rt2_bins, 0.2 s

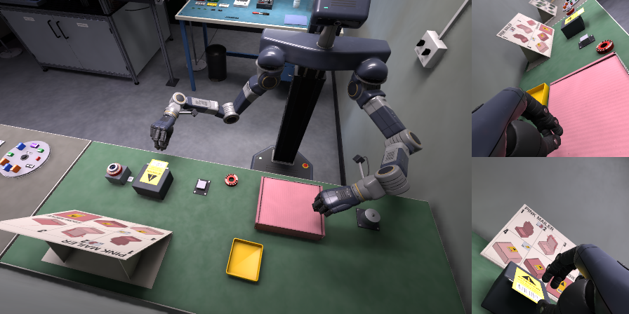R 481 -602 966, 72 -3 -69, 69 -3 72, 22, tips 15 30 124, 23 67 125, 6 67 124, -10 40 65, -21 39 59. L 631 47 983, 6 -18 -98, -32 93 -19, 0, tips 15 -41 124, 24 -50 125, 6 -50 125, -10 -41 61, -22 -40 55. Base. Camera 991 -183 1699, -58 -11 -81, -20 98 1

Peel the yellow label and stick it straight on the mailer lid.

0 137 129 111 128 106 128 206 128 129 128 128 128 128 128 128 128 128 128 128 128 128 128 128 128 128 128 128 128 255 128 128 128 128 128 128 128 128 128 128 128 128 128 128 128 128 128 128
